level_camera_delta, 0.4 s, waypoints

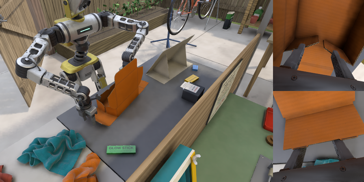R -270 810 698, 0 100 -1, 85 0 -52, 59. L -55 774 1010, 0 100 0, -86 0 52, 60. Base. Camera 1659, 0 64 77, 100 0 0

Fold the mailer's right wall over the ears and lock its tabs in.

R513502528501530499500 L498515503502501503501 B500500500
